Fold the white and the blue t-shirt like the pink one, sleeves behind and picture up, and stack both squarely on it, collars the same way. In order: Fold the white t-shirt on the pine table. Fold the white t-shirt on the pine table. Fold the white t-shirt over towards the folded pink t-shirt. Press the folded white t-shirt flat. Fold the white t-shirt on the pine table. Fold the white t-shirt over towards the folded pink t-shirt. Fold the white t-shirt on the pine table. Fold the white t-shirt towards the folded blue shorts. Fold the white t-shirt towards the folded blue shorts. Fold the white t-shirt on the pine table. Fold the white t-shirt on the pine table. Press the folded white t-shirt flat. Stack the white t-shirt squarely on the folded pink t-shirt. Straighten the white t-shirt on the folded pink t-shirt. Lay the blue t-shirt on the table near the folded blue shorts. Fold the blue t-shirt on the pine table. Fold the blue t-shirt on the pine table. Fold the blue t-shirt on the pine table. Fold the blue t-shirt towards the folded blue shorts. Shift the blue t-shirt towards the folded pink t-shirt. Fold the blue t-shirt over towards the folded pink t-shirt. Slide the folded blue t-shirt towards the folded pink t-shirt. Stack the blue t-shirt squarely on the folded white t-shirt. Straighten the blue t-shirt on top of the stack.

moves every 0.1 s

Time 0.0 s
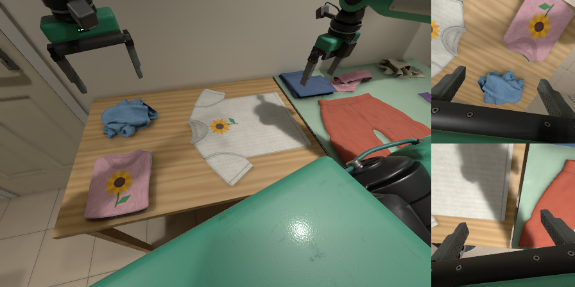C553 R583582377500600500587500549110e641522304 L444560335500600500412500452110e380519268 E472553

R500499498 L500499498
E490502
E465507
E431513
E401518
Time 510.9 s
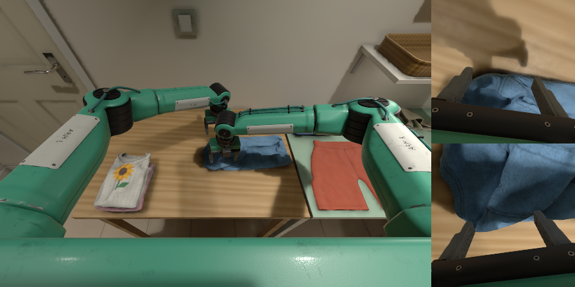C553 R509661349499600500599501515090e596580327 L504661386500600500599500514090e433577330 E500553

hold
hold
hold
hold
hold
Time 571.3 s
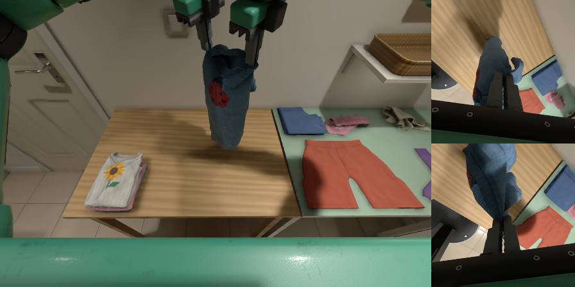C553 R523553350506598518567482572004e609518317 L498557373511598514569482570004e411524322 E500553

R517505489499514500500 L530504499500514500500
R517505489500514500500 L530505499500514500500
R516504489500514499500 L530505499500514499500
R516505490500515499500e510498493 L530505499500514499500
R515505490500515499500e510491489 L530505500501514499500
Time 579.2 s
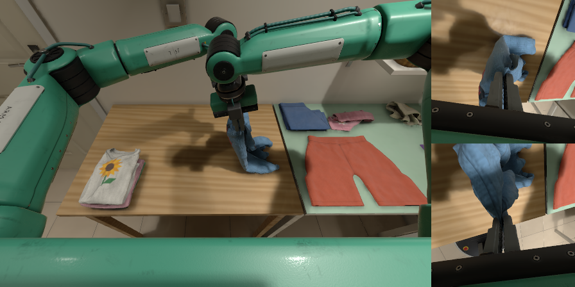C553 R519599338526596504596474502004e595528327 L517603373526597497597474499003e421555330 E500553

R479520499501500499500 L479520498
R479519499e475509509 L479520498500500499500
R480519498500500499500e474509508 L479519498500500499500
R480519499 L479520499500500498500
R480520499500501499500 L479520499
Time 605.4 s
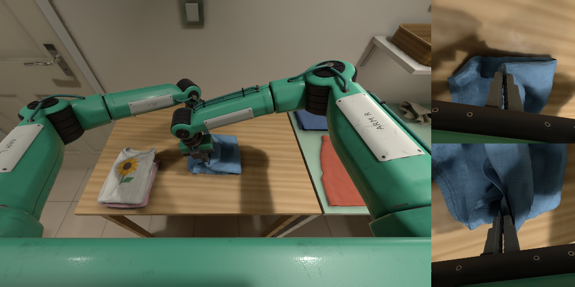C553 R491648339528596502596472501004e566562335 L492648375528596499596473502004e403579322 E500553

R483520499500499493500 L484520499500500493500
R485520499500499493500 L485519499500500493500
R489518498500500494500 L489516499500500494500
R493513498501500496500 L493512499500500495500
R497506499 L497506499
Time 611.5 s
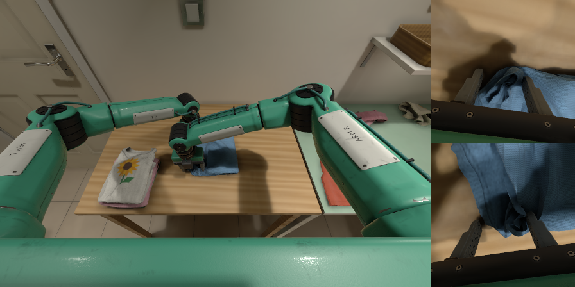C553 R479663338509600502600491502068e561575334 L481663374510600498600491502060e404583321 E500553

R501501499
L500502499
R501501500
R501501500
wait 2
R501501499500500500494 L500502499500500501495
R501502499
hold
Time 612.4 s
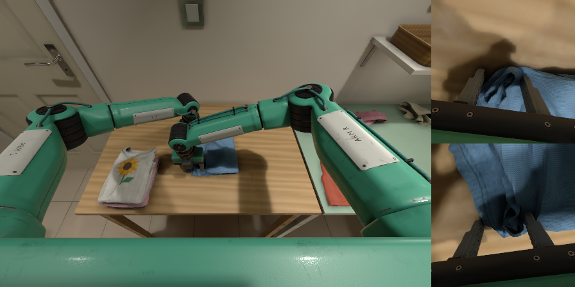C553 R479663338510600502600490502062e561575334 L481663374510600498600490502056e403583321 E500553

L500502499
R500501500500500501495 L500502499500500501495
hold
R500502499500500501497
hold
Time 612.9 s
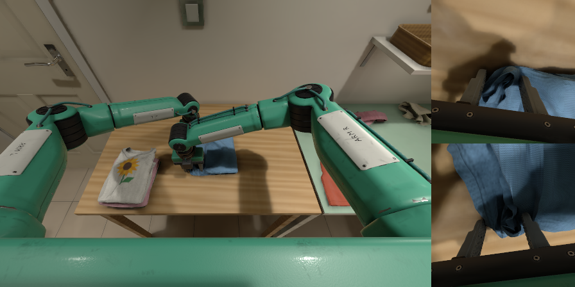C553 R479663338510600502600490502055e561575334 L481663374510599498599490502051e403583321 E500553

R500501499
hold
R500502499500500501496 L499503499500500501495
hold
L499502499
hold
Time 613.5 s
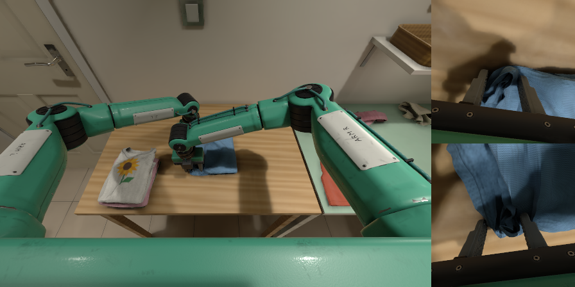C553 R479663338510600502600490502051e561575334 L481663374510599498599490502046e403583321 E500553

R500501499500500501495 L499502499500500501495
hold
R499502499500500501497 L499503499500500502497
hold
hold
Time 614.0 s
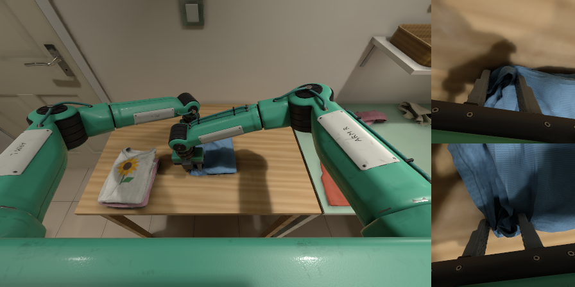C553 R479663338510600503600490501044e561575334 L481663374509600498600491502039e404583322 E500553

L499502499
R500502499499500501496 L499502499500500501497
hold
L499503499
R500501499
R500502499500500501494 L499502499500500501495
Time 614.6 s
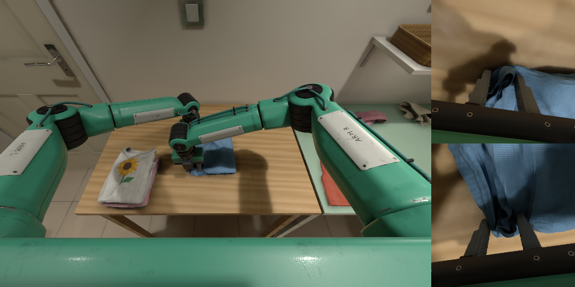C553 R479663338509600502600491502041e561575334 L481663374510600498600490502036e404583321 E500553

hold
R500502499 L498503499
hold
R500501499500500500494 L499502499500500501495
hold
R499502499500500501497 L499503499500500501497
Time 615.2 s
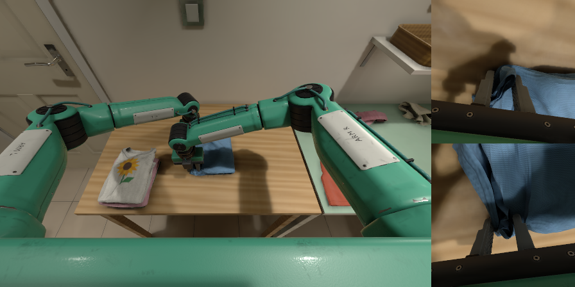C553 R479663338510600502600490502030e561575334 L481663374510600498600490502027e403583321 E500553

hold
R500502499500500501496 L499503499500500501497
hold
hold
hold
R500502499500500500494 L499502499500500501495
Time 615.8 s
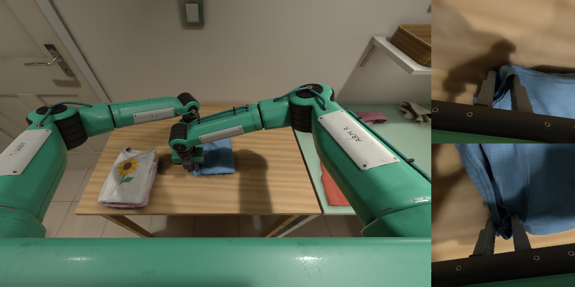C553 R479663338509600502600491502024e561575334 L481663374510600498600490502022e403583321 E500553

hold
L499503499
hold
R500501499499500501494 L499503499500500501494
hold
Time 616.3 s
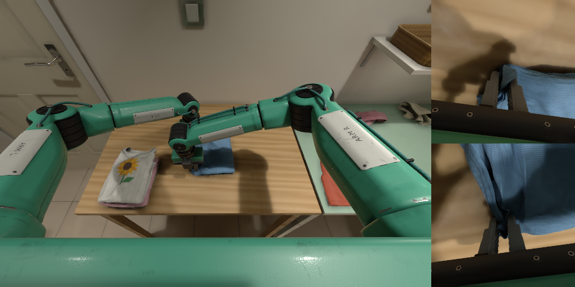C553 R479663338509600502600491502014e561575334 L481663374510600498600490502013e404583321 E500553

hold
L499502499
R501503500500500500494 L499502499500500501495
R501502500 L499503499
R501502499
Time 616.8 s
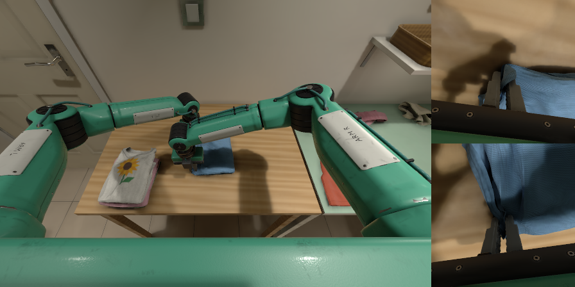C553 R479663338509600502600491502009e561575334 L481663374509600498600491502009e404583322 E500553

hold
L499502499500500501495
L499502499500500501495
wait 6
R501501500
R501502500
hold
R501502499
hold
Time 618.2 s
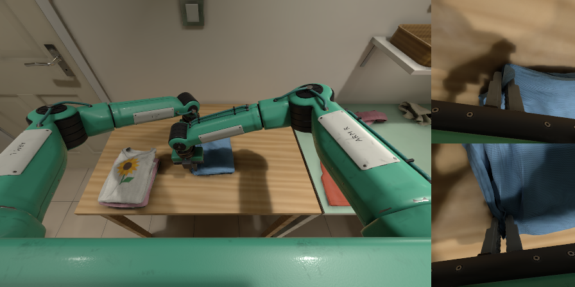C553 R479663338509600502600491502009e561575334 L481663374509600498600491502006e404583322 E500553

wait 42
R501497499 L500498499
R502492499 L501493499
R503487500 L502487500
R503482499 L503481500501501500500
R504479498501499501500 L504478499501501501500
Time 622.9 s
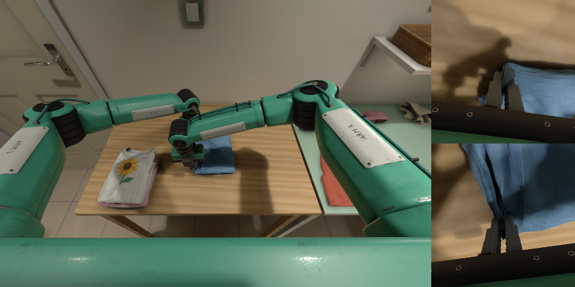C553 R480658338509600502600491501008e563572334 L481658374509600498600491502006e403581321 E500553

R505479498 L504478499
R507479499500500502500 L506479499500500502500
R508480499500500502500 L507480499
R509481500500500503500e513487501 L509481499500500503500
R510482500500500503500e517489500 L509481499499500503500
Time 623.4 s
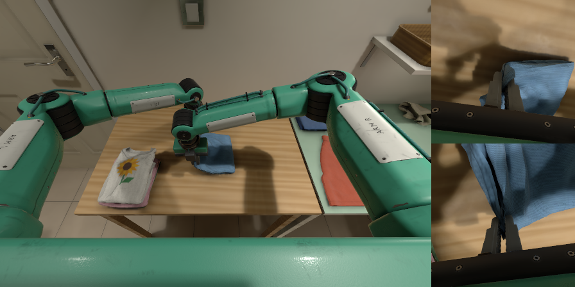C553 R483647338505600503600495502008e570566335 L484648374506600498600494502006e405575323 E500553

R511482499501500503500e518492499 L510482499499500503500
R511483499501500503500e518493499 L510483500499500503500
R509486499501500503500e516494499 L509487499499500503500
R507491499500500502500e512497499 L506490499500500503500
R503494499e507499499 L503493499
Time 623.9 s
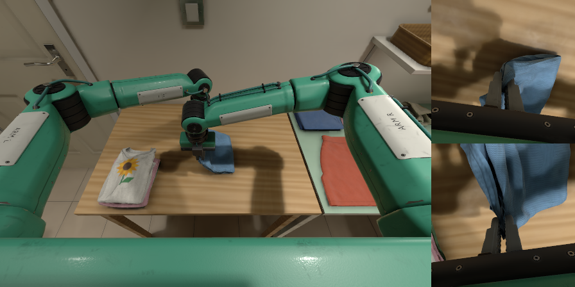C553 R487640338500600504600500502008e578562334 L488640374500600497600500502006e410571326 E500553

Re501499500
hold
L500500499
hold
hold
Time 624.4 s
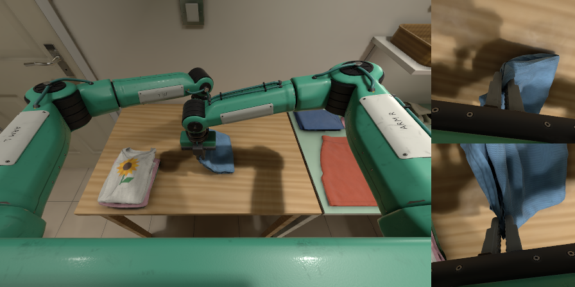C553 R488639338500600503600500502008e578561334 L489640374500600497600500502006e410571326 E500553

hold
hold
R505495499 L505495499
R511489499 L511489499500501500500
R517482499 L517482500500502500500
R520478499 L520478500500502500500
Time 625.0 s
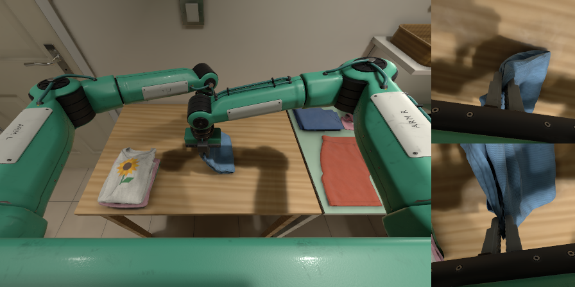C553 R493634338500600503600500502008e582559334 L494635374500600497600500500006e413569328 E500553

R521475499 L519475499
R520474498 L515474499500501500500
R516472498 L510472499
R511469498500498500500e515481495 L504470498499499500500
R507470497500494500500 L496471496500494500500e496485500
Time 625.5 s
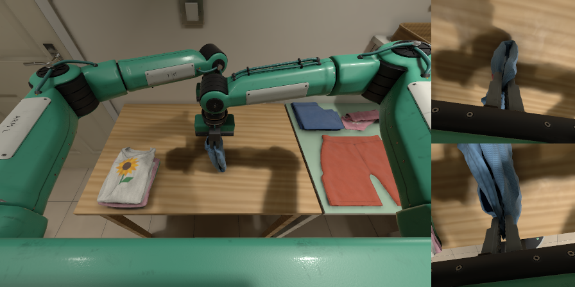C553 R501619338500600504600500505008e592549331 L499619374500600496600500500006e418561330 E500553

R505470495500489500500 L490471493500489500500
R504473494500487500500 L486473492500486500500
R503478494500486500500 L485479490500486500500
R502481495500485500500 L485482491500486500500
R502483494500485500500 L486484491500485500500
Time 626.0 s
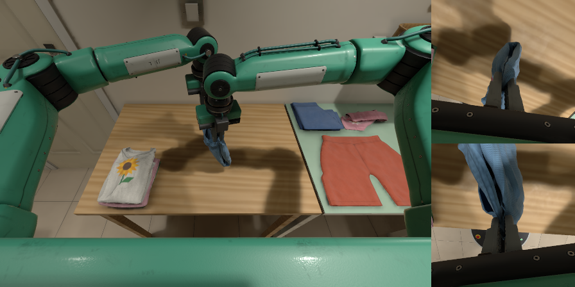C553 R503607335499600503596500529008e596543330 L492609370501600497597500525006e410555327 E500553

R502485494500485500500 L485485490499485500500
R501487495501485500500 L484486489499485500500
R500489495500486500500 L484488488500485501500
R499490496500486500500 L484490488500485501500
R498491497500485500500 L484491487500486500500
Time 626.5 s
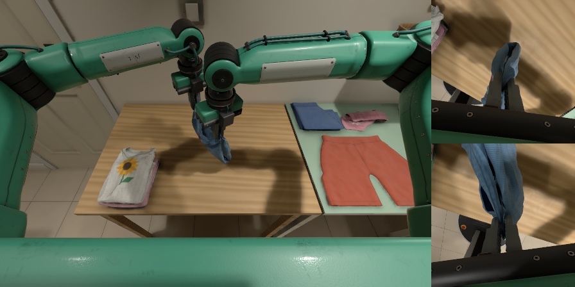C553 R503601333498600503584500554008e597541329 L484602364502600497586500551006e401552324 E500553

R497491497500485500500 L483491486500486500500
R496492497500486500500 L482492485500485500500
R495492497500486500500 L482492485500485500500
R495493497500485500500e496496501 L482492484500485500500
R494493497501485500500e496495501 L482492484500485500500
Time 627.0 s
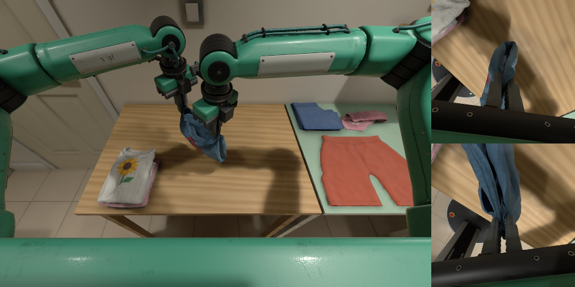C553 R501598332497600502567500574008e596540329 L474599356503600498569500572006e390551318 E500553

R494494497501485500500 L482494483499485500500
R493495497500486500500 L482495482499486500500
R493495498500486500500 L482495482500486500500
R492496497500485500500 L482495482500485500500
R492496497500485500500 L482496482500485501500
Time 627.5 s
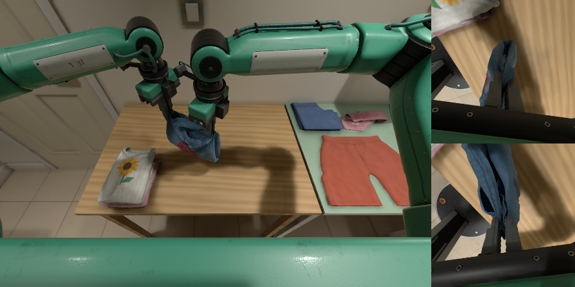C553 R496595331497600502544500590008e592539330 L465597347503600498548500588006e379550311 E500553

R492497497500485500500 L483497482500485501500
R492498497500486500500 L483498482500485500500
R490499497500486501500 L483498481499485500500
R488498497501485501500 L482498480499486500500
R487498497501485500500 L483498479500486500500
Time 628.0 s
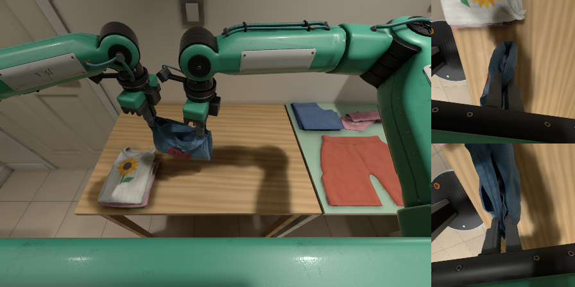C553 R491595330496600501519500598008e587541332 L455596338504600499523500597006e370550302 E500553

R486498496500485500500 L483498478500485500500
R485499497500486500500 L484498479500486500500
R488499498500489500500e487498502 L487498483500488500500
R492499498500492500500e491497501 L491499487500491501500
R496499498e495500501 L496499492
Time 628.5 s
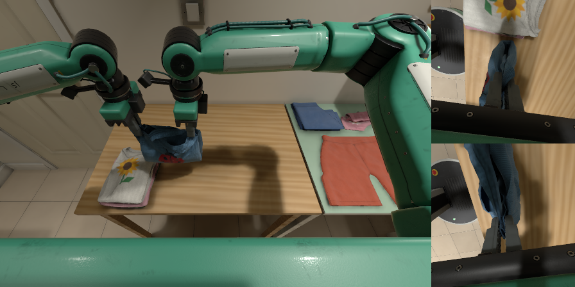C553 R484594329497600500498500600008e580540333 L448596329503600500502500600006e362550293 E500553

hold
hold
hold
hold
hold
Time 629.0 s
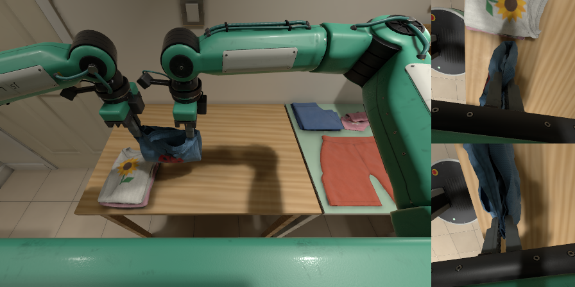C553 R484595329497600500499500600008e580541333 L448596329503600500502500600006e362550292 E500553

R501498499500499500500
R502498499 L501499499500499500500
hold
hold
hold
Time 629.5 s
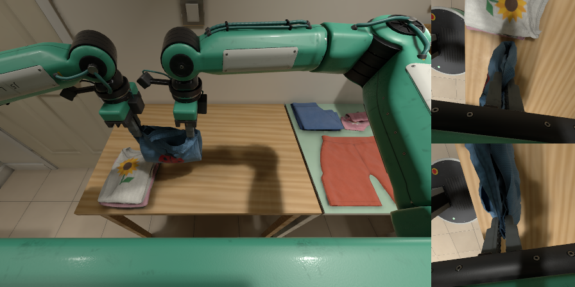C553 R484594329497600500498500600008e580540333 L448596329503600500501500600006e361550292 E500553

hold
hold
hold
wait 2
B498503500
B493511500
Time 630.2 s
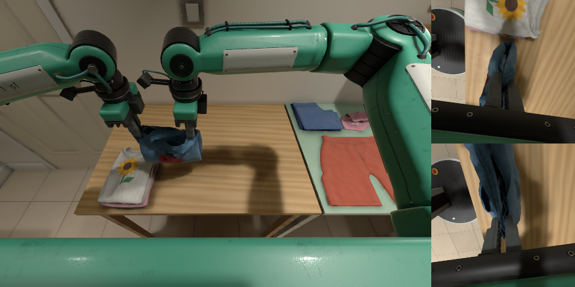C553 R484594329496600500498500600008e579540333 L448596329503600500501500600006e361550292 E500553

B485522500
R497499496501500500500 L498498497500500499500 B477533499
B471542499
B467548499
B464551500
